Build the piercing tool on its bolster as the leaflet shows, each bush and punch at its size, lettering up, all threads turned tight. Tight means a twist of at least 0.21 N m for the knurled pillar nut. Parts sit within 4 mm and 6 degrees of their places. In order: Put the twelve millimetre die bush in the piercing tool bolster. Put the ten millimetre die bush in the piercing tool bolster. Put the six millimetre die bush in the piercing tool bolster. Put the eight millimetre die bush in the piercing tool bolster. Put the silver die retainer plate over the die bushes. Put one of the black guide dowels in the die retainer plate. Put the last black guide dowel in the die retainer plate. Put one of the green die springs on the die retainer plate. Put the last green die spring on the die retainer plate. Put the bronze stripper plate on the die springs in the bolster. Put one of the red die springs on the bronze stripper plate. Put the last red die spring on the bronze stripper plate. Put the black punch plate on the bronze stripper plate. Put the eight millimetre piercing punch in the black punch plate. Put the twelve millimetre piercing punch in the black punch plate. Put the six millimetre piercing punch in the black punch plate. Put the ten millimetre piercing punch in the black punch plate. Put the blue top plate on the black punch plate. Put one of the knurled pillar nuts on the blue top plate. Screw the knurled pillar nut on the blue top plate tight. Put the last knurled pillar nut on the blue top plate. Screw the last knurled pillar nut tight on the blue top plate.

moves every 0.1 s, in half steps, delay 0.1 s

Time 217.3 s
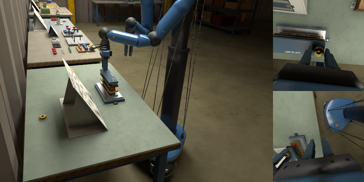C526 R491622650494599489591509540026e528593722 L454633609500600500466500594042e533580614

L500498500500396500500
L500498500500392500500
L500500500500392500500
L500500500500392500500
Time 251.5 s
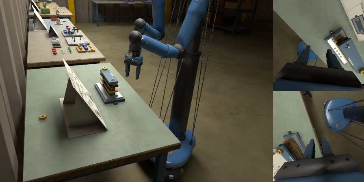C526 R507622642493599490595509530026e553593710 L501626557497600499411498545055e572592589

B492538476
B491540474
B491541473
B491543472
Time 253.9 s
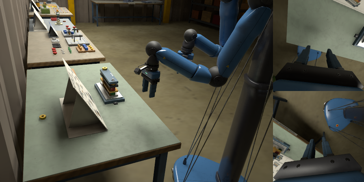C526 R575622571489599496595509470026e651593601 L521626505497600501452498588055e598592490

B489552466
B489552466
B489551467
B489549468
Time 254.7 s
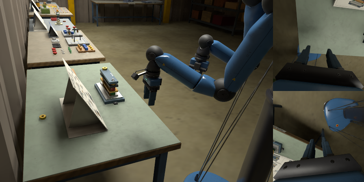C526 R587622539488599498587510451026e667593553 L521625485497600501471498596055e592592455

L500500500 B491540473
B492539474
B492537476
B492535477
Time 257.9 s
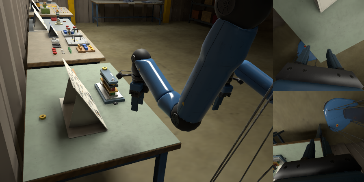C526 R592622472490599506535510407026e663593432 L506626473499600503539498592055e543592405

B498527467
B499519476
B499511486
hold
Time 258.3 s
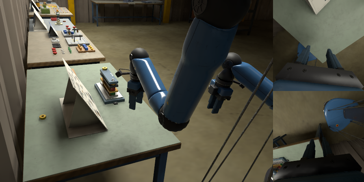C526 R590622466491599507525510404026e656593418 L505626476499600503549498587055e534592404

hold
hold
hold
hold
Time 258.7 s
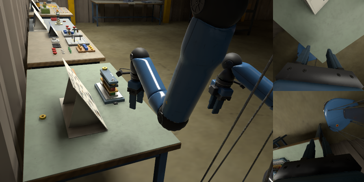C526 R591622466490599507525509404026e656593417 L506626477499600503550498587055e533592404

hold
B500501499
B499506493
B499514484
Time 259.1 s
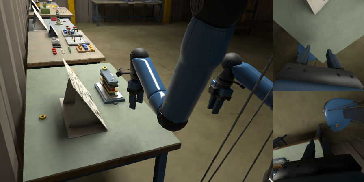C526 R590622466491599507524509403026e656593417 L505626477499600503550498587055e533592404

B498522474
B498529466
B497536459
B497542452
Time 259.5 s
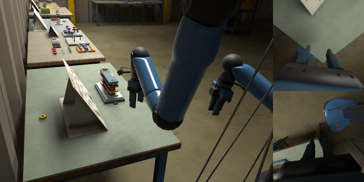C526 R589622462491599508517509402026e650593408 L506625479499600503556498583055e527592404

B497546446
B497549442
B497552439
B497553437
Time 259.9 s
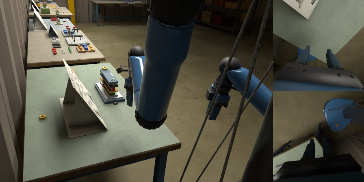C526 R583622452492599509501509400026e635593389 L504625482500600503569498573055e513592406

B497552438
B497551440
B497549443
B497545447
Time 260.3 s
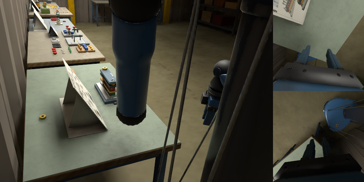C526 R576622442494599511482510402026e615593371 L503625488500600503581498558055e498592410

B498539454
B498533461
B498527468
B498520477
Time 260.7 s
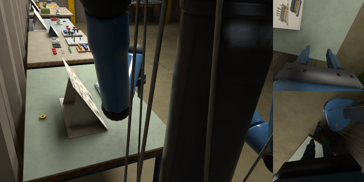C526 R568622437496599511468510406026e597593360 L503626492501600503589498546055e487592416

B498511487
hold
hold
hold
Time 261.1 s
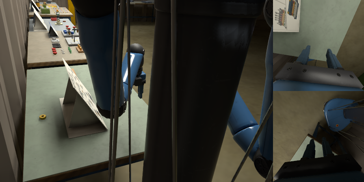C526 R565622435497599511464510407026e591593357 L503626493501600503591498542055e484592418

hold
hold
hold
hold
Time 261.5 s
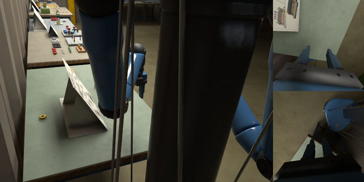C526 R567622435496599511464509407026e591593357 L504626493501600503591498542055e484592418

hold
hold
hold
R500504500 L500504500
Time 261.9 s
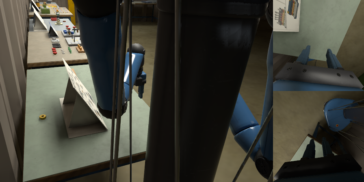C526 R566622435497599511464509407026e591593357 L503626493501600503591498542055e484592418

R500516500e500516500 L500516500e500516500
R499530499e500534500 L499532499e500534500
R500542500e500542500 L499542499e500542500
R500550500e502540496 L500550500e499542499
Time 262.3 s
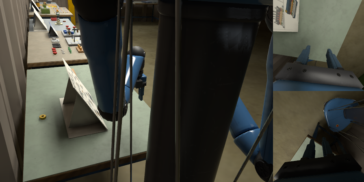C526 R566626435497599511464509407026e591596357 L504630493501600503591498542055e484595417

R500550500e502540496 L501550501e499542499
R500542500e500540500 L500542500e500540500
R500538500e499540501 L500536500e500540500
R500536500e499540501 L500536500e500540500
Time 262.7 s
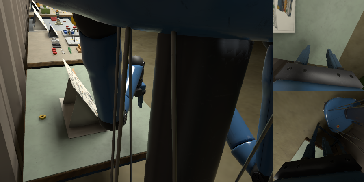C526 R566637435497599511464509407026e591605356 L504640493501600503591498542055e484605417

R500538500e499540501 L500538500e500540500
R499538501e500540500 L500538500e500540500
R500538500e500540500 L500538500e500540500
R500538500e500540500 L500538500e500540500
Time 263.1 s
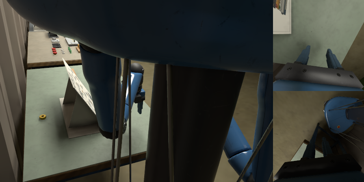C526 R566645435496599511464509407026e591614356 L504649493501600503591498542055e484614417

R500530500e498540504 L500530500e500540503
R500518500e498532504 L500518500e501530504
hold
hold
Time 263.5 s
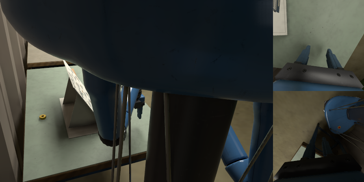C526 R566652435496599512464510407026e591623357 L504655493501600503591498542055e484622418

hold
hold
hold
L501488501501496499500
